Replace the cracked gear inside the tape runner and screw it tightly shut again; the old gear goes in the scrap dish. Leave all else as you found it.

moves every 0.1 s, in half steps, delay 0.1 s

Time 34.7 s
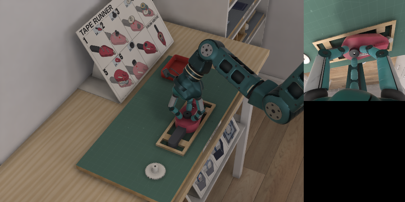C542 R522752513500600499600500509033t500475652i521512653m478512652e584703465

R498500499502604501500t500505500m504498500
R497500500503564500500t500499500i495497500m504498500
R498500499502516501500t500503499i497498499m503498499
R501502498500458500500t500507497i492495495m508495496
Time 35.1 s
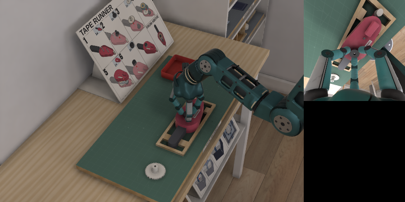C542 R522752513500600500587500452025t500478653i518510654m482511653e586704460

R500502500500412500500t500511495i487492492m513493493
R499500502500392500500t500511495i486492492m514492492
R499500502500386500500
R500498500500386500500
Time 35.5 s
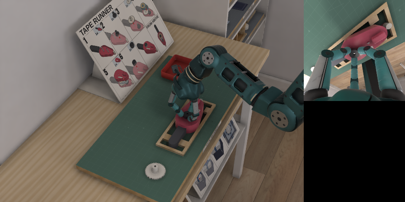C542 R522753512500600500600500502022t500481652i516510652m483510652e584703465

R500498500500388500500
R500498503498388499500
R499498502497394500500t500508497i490494495m510494495
R500498500497434500500t500503499i497498499m504498499
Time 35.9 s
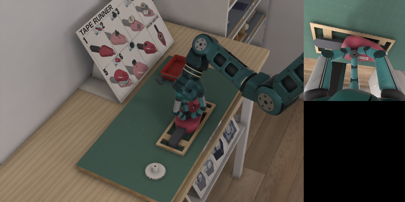C542 R522753512500600501565499576022t500481652i516509652m483510652e577697475

R500498500498484499500t500499500i501500500m499500500
R500498500500542497500t500499500i501501500
R500500500501588498500t500498500i501501500m499501500
R501500498500608500500t500498500i502501500m499501500
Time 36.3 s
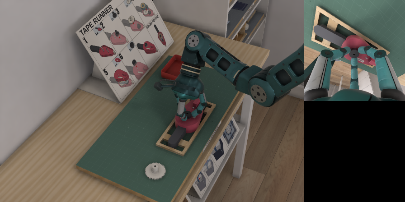C542 R522752513501600500560500580026t500479652i518510652m481511652e577697476

R501500498499612502500t500497499i502501499m498501499
R500500500502612501500t500498500i503502500
R500500500502612501500t500502500i498499500m502499500
R501500498500612500500t500507501
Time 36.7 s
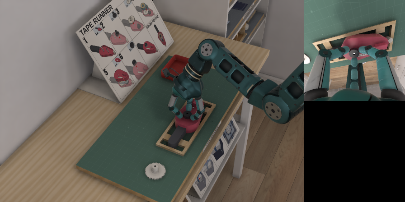C542 R522752513500600500600500509031t500476652i520512652m480512652e584703465

R500500497500604500500t500504500i496498500
R498500499502564501500t500499500i496498500m504498500
R498500499502516501500t500503498i496498498m504498498
R500502500501458498500t500507497i492495496m508495496
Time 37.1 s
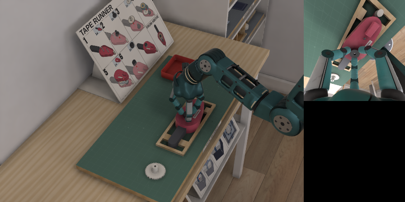C542 R522752513499600499587500452025t500479652i518510653m481511653e586704460

R500502500501412498500t500511496i487493493m513493493
R502500501500392500500t500509496i489494494m511494494
R502500501500388500500i488493494m512493494
R499500502500386500500t500509496i487493494m513493494
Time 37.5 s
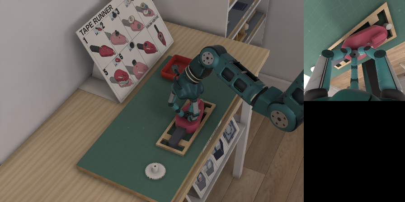C542 R522752512500600500599500512022t500481652i517510652m483510652e583702467

R499500502497386500500
R499498502497386500500
R500498500498394499500t500507497i490495495m510495495
R500498500498434499500t500502499i497498499m503498499
